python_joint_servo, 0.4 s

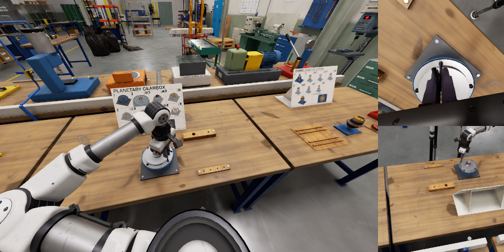R joints -92 91 79 130 82 98 69, 561 165 131, 0 -1 -100, -96 30 0, 5. Torso joints 688. Base. Camera 252 13 606, 72 12 -68, 16 -99 0
arm.servo_j([-1.608, 1.580, 1.377, 2.269, 1.428, 1.708, 1.198])
arm.gripper.move(0.005)
torso.move(0.688)
base.move(0.000, 0.000, 0.000)

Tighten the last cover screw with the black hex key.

arm.servo_j([-1.606, 1.571, 1.380, 2.277, 1.446, 1.713, 2.178])
arm.gripper.move(0.000)
torso.move(0.690)
